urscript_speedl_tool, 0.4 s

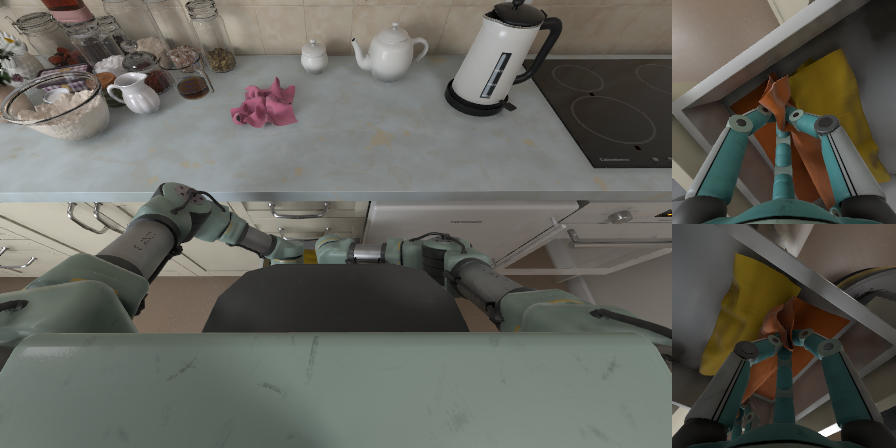R -12 837 291, 0 99 13, 0 13 -99, 0, tips 0 -3 148, 9 8 148, -5 4 148. L -190 838 290, -27 95 13, 3 -13 99, 1, tips 0 7 147, 8 -5 147, -8 -6 148. Base. Head 0 60. Camera 1386, 0 87 50, 100 0 0

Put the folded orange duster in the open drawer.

speedl(in_tool([0.001, 0.004, 0.005, 0.00, 0.00, 0.00]), a=5) # right
rq_move(156) # right
set_thumb([0.000, 0.000, 0.000]) # right
set_index([0.000, 0.000, 0.000]) # right
set_middle([0.000, 0.000, 0.000]) # right
speedl(in_tool([-0.001, -0.003, 0.003, 0.00, 0.00, 0.00]), a=5) # left
rq_move(162) # left
set_thumb([0.000, 0.000, 0.000]) # left
set_index([0.000, 0.000, 0.000]) # left
set_middle([0.000, 0.000, 0.000]) # left
set_base([0.000, 0.000, 0.000])
set_head([0.00, 0.00])
